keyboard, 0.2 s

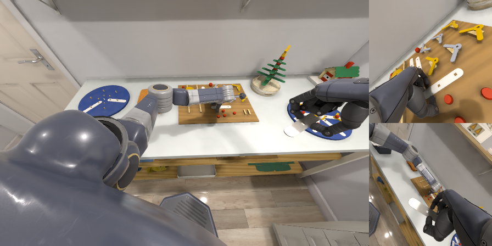R 282 233 173, -1 100 0, -47 0 88, 10, tips 17 30 107, 18 64 108, 6 45 64, -10 42 58, -22 42 53. L 201 581 560, 0 100 0, 4 0 -100, 20, tips 17 -23 106, 17 -71 107, 6 -43 74, -10 -40 66, -21 -39 60. Base. Head 32 53. Camera 585, 0 80 60, 100 0 0

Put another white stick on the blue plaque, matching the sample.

R> x10 L> x5 thumb 0 -5 0 index 0 5 0
